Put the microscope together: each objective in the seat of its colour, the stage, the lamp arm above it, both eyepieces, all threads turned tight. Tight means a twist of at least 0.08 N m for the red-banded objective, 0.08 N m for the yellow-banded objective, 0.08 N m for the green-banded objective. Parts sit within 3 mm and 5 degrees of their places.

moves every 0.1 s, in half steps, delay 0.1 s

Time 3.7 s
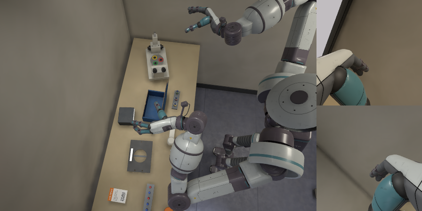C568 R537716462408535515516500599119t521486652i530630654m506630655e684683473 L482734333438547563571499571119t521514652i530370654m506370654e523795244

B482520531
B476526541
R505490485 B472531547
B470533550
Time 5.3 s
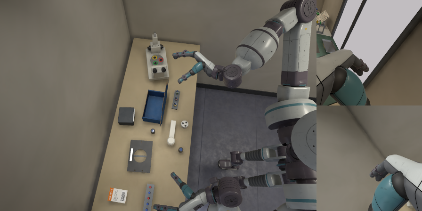C568 R521715389407535488487500599119t521486652i530630654m506630655e659683442 L506734249423547543548499588119t521514652i530370654m506370654e571795176

hold
hold
hold
hold
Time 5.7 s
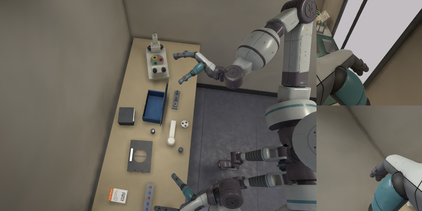C568 R521715388407535488487500599119t521486652i530630654m506630655e659683441 L506734249423547543548498588119t521514652i530370654m506370654e572795175

hold
R501500496
R499508496496498499500
R496516492491496497500
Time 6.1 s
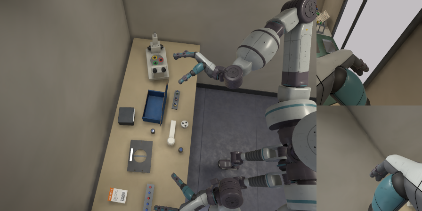C568 R522716388407535488487500599119t521486652i530630654m506630655e658683442 L506734248423546543548498588119t521514652i530370654m506370654e572795175

R495524490485496495500e498508506
R496530486481494494500e496508505
R497538478475492492500e497512509
R497542472470490490500e496518513
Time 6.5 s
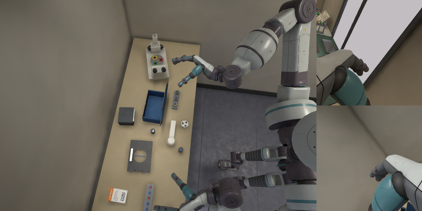C568 R521722384409537479483514598119t521486652i530630654m506630655e658685443 L506734249422546543548499588119t521514652i530370654m506370654e572795175

R497550465464490488500e493522515
R498550461458490486500e492526516
R501552454454490486500e492530518
R505550449448488485500e494532517
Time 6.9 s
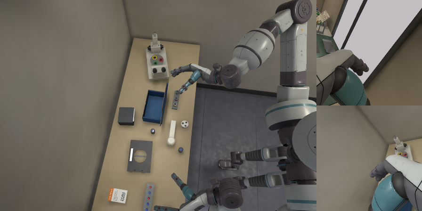C568 R521732376414536463480543588119t521486652i530630654m506630655e656690446 L506734249423546543548498588119t521514652i530370654m506370654e572795175

R507546441442488485500e494536519
R509538436436490483500e495538521
R512532432432492481500e492542523
R513524430428494482500e492546525
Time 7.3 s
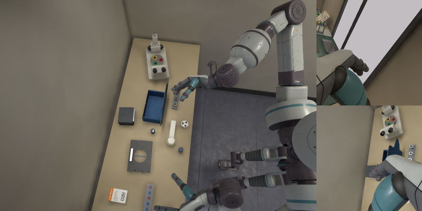C568 R523741362421524444482579559119t521486652i530630654m506630655e654697450 L506734249423547543548498588119t521514652i530370654m506370654e571795175

R512510432422496482500e494550525
R512498434418498481500e496550524
R509484442414500479500e496556524
R507470449410502478500e496560524
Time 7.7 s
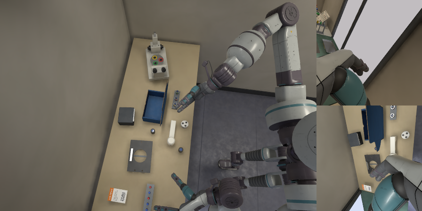C568 R525740348422499437494600506119t521486652i530630654m506630654e653706454 L506734249423547543548498588119t521514652i530370654m506370654e572795175

R501458465407506477500e498564525
R496450480405510476500e500568525
R491436495402512477500e501570523
R491420508399514480500e504566520
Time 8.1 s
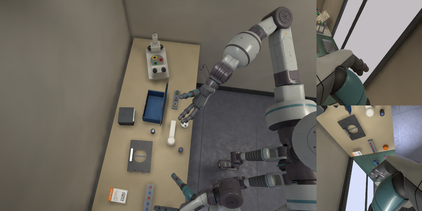C568 R524729343416474453508581442119t521486652i530630654m506630654e652717458 L506734249423547543548498588119t521514652i530370654m506370654e572795175

R494406525396516482500e510568520
R496404543394516481500e511572518
R493410563394516481500e511576518
R491424583395520479500e513574517
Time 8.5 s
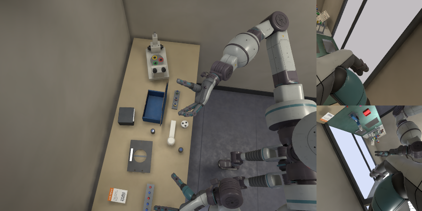C568 R522710353407465488505520402119t521486652i530630654m506630654e655729462 L506734249423546543548498588119t521514652i530370654m506370654e572795175

R490442598398520478500
R488464610398522476500
R490482617400522477500 L500500500
R493504620404524478500
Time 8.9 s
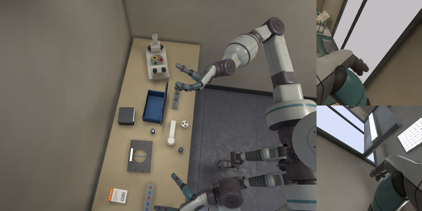C568 R519702376403486522487450414119t521486652i530630654m506630654e658742464 L506734249423546543548498588119t521514652i530370654m506370654e572795175

R496526619407526477500
R501546614410528474500
R507562604414528473500
R515576594420528473500e514550503
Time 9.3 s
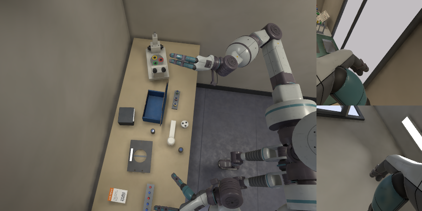C568 R519712400410524536463414464119t521486652i530630654m506630654e660754465 L506734249423546543548498588119t521514652i530370654m506370654e572795175

R520584583425528472500
R524592572430528470500
R531598559436526470500
R532616549444526466500
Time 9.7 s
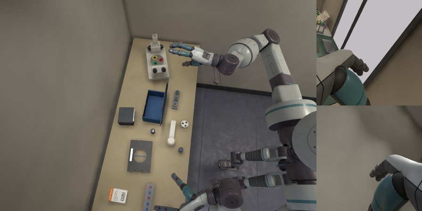C568 R525732415424558531444418516119t521486652i530630654m506630654e663765464 L506734249423546543548498588119t521514652i530370654m506370654e572795175

R531642540452524456500e510532495
R532664530460522449500e513524498
R538672519467518447500e514524496
R545666511473516449500
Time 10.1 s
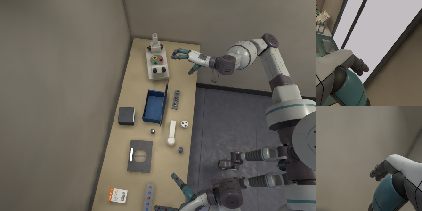C568 R533766421452586518428449547119t521486652i530630654m506630654e666774463 L506735249423547543548498588119t521514652i530370654m506370654e572795175

R549642506478512452500
R552626501481510456500
R550604496482508460500
R547584493486506466500
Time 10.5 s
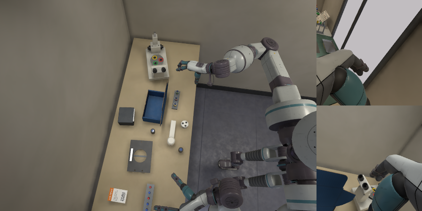C568 R545793421481598507421480558119t521486652i530630654m506630654e669780462 L506734249423546543548498588119t521514652i530370654m506370654e572795175

R541568493489504471500
R534554493491504476500
R525538496493502483500
R516522497497502490500
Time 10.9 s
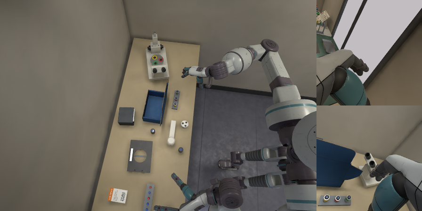C568 R553805419498600501421498561119t521486652i530630654m506630654e670782461 L506734249423546543548498588119t521514652i530370654m506370654e572795175

hold
hold
hold
R500500500
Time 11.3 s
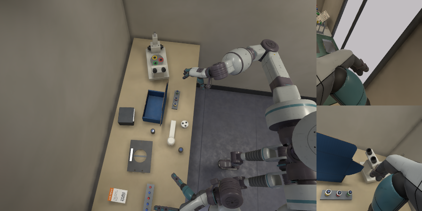C568 R554806419500600500421499561119t521486652i530630654m506630654e670782461 L506734249423546543548498588119t521514652i530370654m506370654e572795175

hold
Ri499500500m500497500
Ri497500500m500476497
Ri494500500m501443479
Ri493500499m502433451
Rm502454446
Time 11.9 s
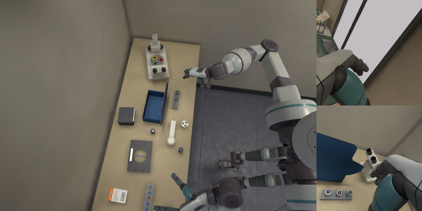C568 R554806419500600500421499561100t521486652i525629653m506585642e670782461 L506734249423546543548498588119t521514652i530370654m506370654e572795175

Rm502483463
hold
Rm500500495
Ri499499500m500500498
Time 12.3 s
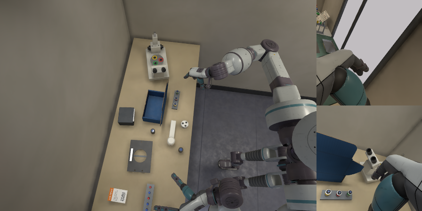C568 R554806419500600500421499561083t521486652i522626654m509555594e670782461 L506734249423546543548498588119t521514652i530370654m506370654e572795175

R498496499499500504500t500504501i500496500
R496492501496502511500t500507501i500493500
R484498499494504519500t500510501i500493499
R466514499491508527500t500510501i500493499
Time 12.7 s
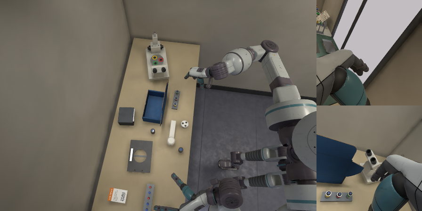C568 R553805419494600499422497562074t522492653i522617656m508555593e672787460 L506734249423547543548498588119t521514652i530370654m506370654e572795175

R446538497490510528500t500510500i500493499
R432562496490510528500t500510500i500492500
R432582496494508519500t500511500i500490500e489514496
R440594497495508509500t500510500i500489500e474498502
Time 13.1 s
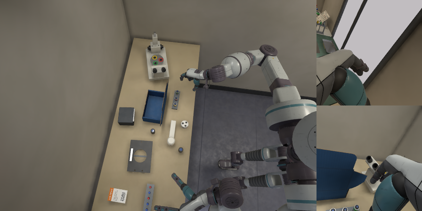C568 R541814418476597493427487567056t522505653i522607655m508555593e671793458 L506734249423547543548499588119t521514652i530370654m506370654e572795175

R454600499499506497500t500510500i500489500
R466608501502504488500t500510500i500489500
R475606504505502480500t500510500i500494500
R482600502506502477500t500509500i500495500
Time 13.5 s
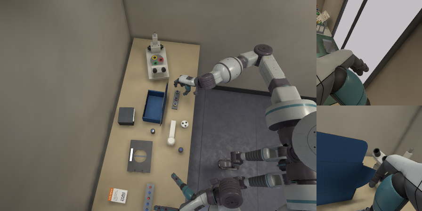C568 R533835418480598494429490570036t522518653i522593655m509555593e662793458 L506734249422547543548499588119t521514652i530370654m506370654e572795175

R489588502506502477500t500499500i500498500
R492572499506500481500t500508498i501487498m500500498
R496554501505500485500t500501500i500498500m500499500
R498538499504500487500t500504500m500500501
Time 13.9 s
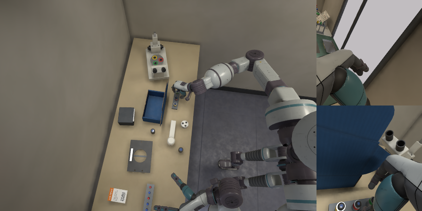C568 R531852419496600498429498570024t522525653i523585654m509555592e655803454 L506734249423547543548499588119t521514652i530370654m506370654e572795175

R498522499t500505500i500497500m500500501
Rt500499500i500501500
R500502500t500501500
hold
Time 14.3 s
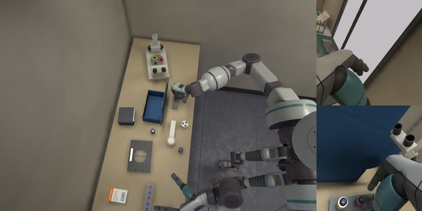C568 R531856419500600500429500571023t522527653i522586654m509554593e653805452 L506734249423547543548498588119t521514652i530370654m506370654e572795175

hold
R498514499
R494532498
R494546498
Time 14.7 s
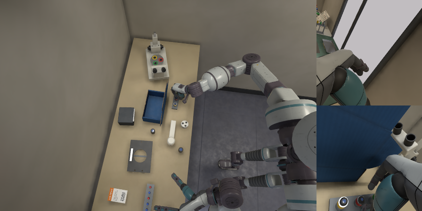C568 R531859418500600500429500570023t522528653i522588655m509554593e653807452 L506734249423546543548498588119t521514652i530370654m506370654e572795175

R496548501
R500544500t500504500i500497500
R500536500i500496500
R500522500t499504500i500496500
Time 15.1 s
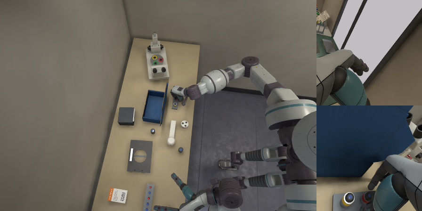C568 R530868419500600500429500570019t522530653i522586655m509554593e654811449 L506734249423547543548498588119t521514652i530370654m506370654e572795175

Rt499504500i500496500
Ri501496500
Rt500504500i500496500
Rt500504500i500496500
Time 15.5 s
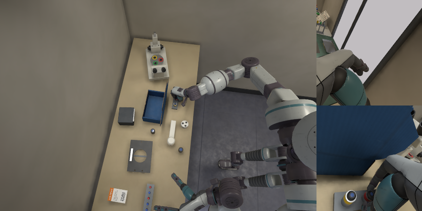C568 R530869418500600500429500570013t521534653i523581655m509554593e654812449 L506734249423546543548498588119t521514652i530370654m506370654e572795175

Rt500504500i500496500
Rt500504500i500495500
Rt500504500i500501500
Rt501502499i501496499
Rt501506498i501492498m500500497
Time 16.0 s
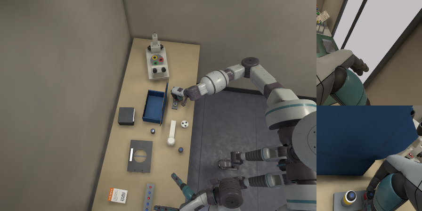C568 R530869419500600500429500570008t521538653i523580655m509554593e654812449 L506734249423546543548498588119t521514652i530370654m506370654e572795175

Rt501510497i502487496m500499496
Rm500500496
Rt501511497i502489497m500500496
R500488500m500500496
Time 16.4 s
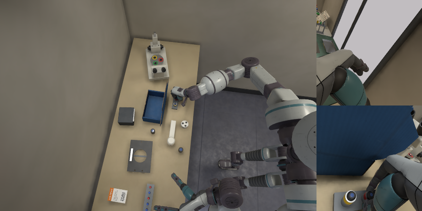C568 R530869419500600500429500570007t521538653i524577654m509554589e654812449 L506734249423547543548498588119t521514652i530370654m506370654e572795175

R500472500m500500496
R502450507505504504500m500500496e496476513
R504434514511510510500e499472515
R506426534518516517500m500500496e507468517
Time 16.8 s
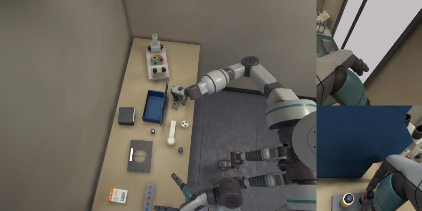C568 R530862420498600502430497572007t521539653i524578655m509554583e654808451 L506734249423547543548498588119t521514652i530370654m506370654e571795175

R507426553521520520500e515464518
R509434573521522520500e520458522
R507440585520520522500m500501498e525454521
R505450590520520522500e526452522
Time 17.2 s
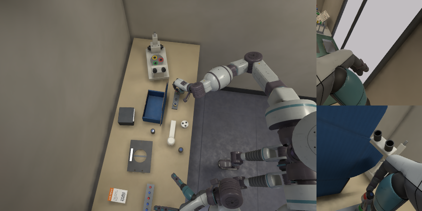C568 R531847432485597517443477579007t521539653i524578655m509554580e658800456 L506734249423546543548498588119t521514652i530370654m506370654e572795175

R504454594518520521500e525452519
R501460597514520520500e520458515
R496466600513518517500e517466512
R489470602510518514500e508480507
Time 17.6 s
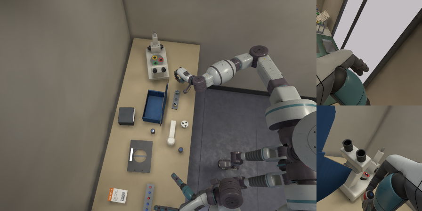C568 R531838452474592531458461582007t521539653i524578655m509555579e663790459 L506734249423546543548498588119t521514652i530370654m506370654e572795175

R480474603507518511500e499490504
R468482601502514507500e484504499
R454488598496512501500e468518494
R441496594487508494500e451556477
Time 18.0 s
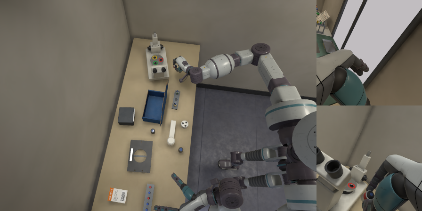C568 R526833473472589536470456585007t521539653i524578655m509555579e660791459 L506734249423546543548498588119t521514652i530370654m506370654e571795176

R429500590483504488500e428594457
R426512581478500484500e408606441
R428518570477498482500e388590437
R429524558477498482500e383558441
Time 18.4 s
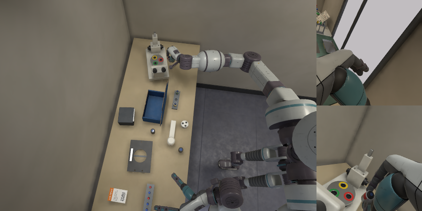C568 R513834491483596524469472591007t521539653i524578655m509555579e642809449 L506734249423547543548499588119t521514652i530370654m506370654e572795175

R435536548477496482500e389522454
R445542536478496484500
R461544527482496485500
R476544515487496489500
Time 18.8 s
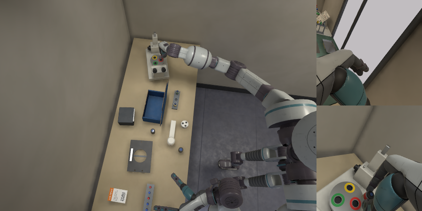C568 R502842500496600506466493594007t521539653i524578655m509555579e622810441 L506734249422547543548499588119t521514652i530370654m506370654e572795175

R485536506491496495500
R494526500495498496500t502510498i501489497
hold
hold
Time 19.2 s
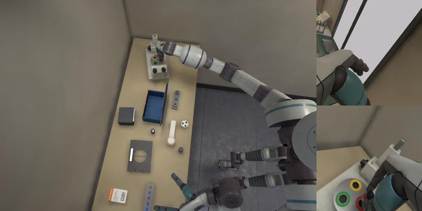C568 R500849502501600500464500593007t521539653i524577655m509555579e618810439 L506734249423547543548499588119t521514652i530370654m506370654e572795175

hold
R500500500
R499504502
R501506503
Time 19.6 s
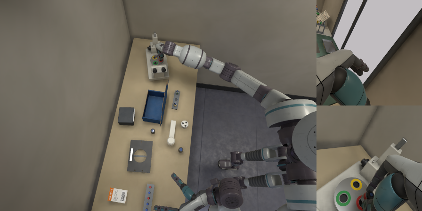C568 R500849502501600500464500593007t522539653i523577655m509555579e618810439 L506734249423546543548498588119t521514652i530370654m506370654e572795175

R502508501
R504510501
R503510499502500501500
R502510501
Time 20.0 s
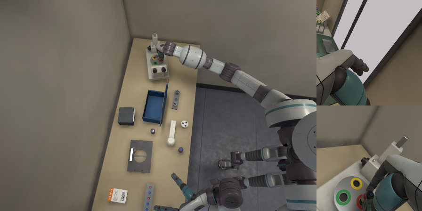C568 R501851502501600501464500593007t522539653i523577655m509555579e618811439 L506734249423546543548498588119t521514652i530370654m506370654e572795175

R502510501
R502510501
R502510501
R500510500
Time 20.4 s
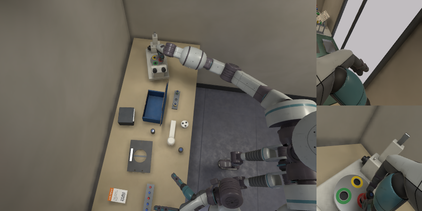C568 R501853502500600501464499593007t522539653i523577655m509555579e619812439 L506734249423546543548498588119t521514652i530370654m506370654e572795175

R500510500
R500512500
R500498500
R500496500
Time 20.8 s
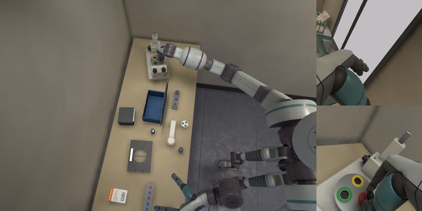C568 R501854502500600501464499593008t522538653i524577654m509555579e619812438 L506734248423546543548498588119t521514652i530370654m506370654e572795175

Rt502512497m500501500
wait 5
R500500500
hold
R499500502
hold
R500500500
hold
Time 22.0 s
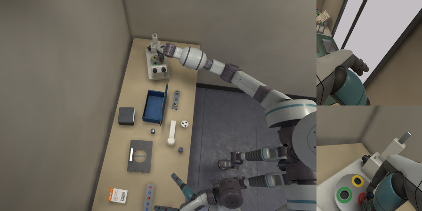C568 R501854502500600501464499593008t522538653i524576654m509556579e619812439 L506734249423546543548498588119t521514652i530370654m506370654e572795175

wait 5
Rt502518495i502486496
R499502502t503519494i503485495
Rt503521494i503483495
R500504500
hold
hold
Rt502520494
hold
hold
hold
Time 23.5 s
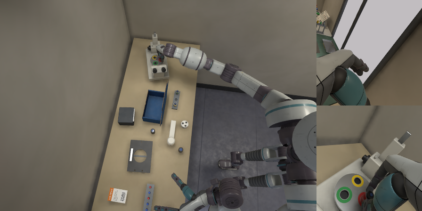C568 R501854502500600501464499593007t522538653i524576655m509556579e619812439 L506734249423546543548498588119t521514652i530370654m506370654e572795175

R500504500
hold
R500502500
R499500502
hold
R500498500
R502496501
R501498503
R501500503
R500502500
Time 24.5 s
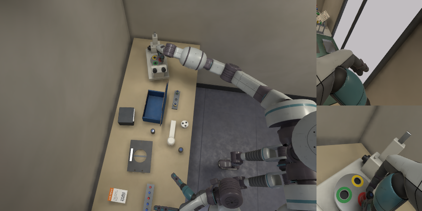C568 R501854502500600501464499593007t522538653i524576655m509556579e619812439 L506734249423546543548498588119t521514652i530370654m506370654e572795175

hold
R500504500
R502506501
R500506500
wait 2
R500504500
hold
R500502500
R501500498
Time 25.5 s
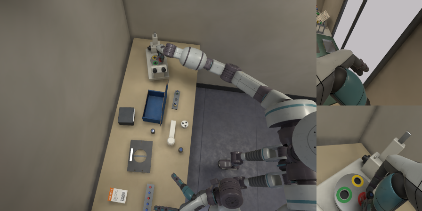C568 R501854502500600501464499593007t522539653i524576655m509556579e619812439 L506734249423547543548498588119t521514652i530370654m506370654e572795175

hold
R501498498
R499496497
R498498499
R498500499
Rt504520494
R498502499
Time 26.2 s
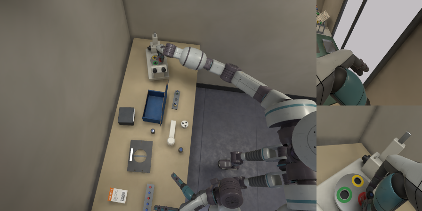C568 R501854502500600501464499593007t522539653i524576655m509556579e619812438 L506734249423546543548499588119t521514652i530370654m506370654e572795175

R500504500
R500506500
R498506499
R496504499
R496502501
R499502502
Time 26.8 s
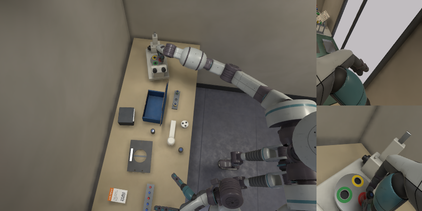C568 R501854502500600501464499593007t522538653i524576655m509556579e619812438 L506734249423546543548499588119t521514652i530370654m506370654e572795175

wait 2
R499504502
R500504500
R499504502
R499502504
hold
R499502502
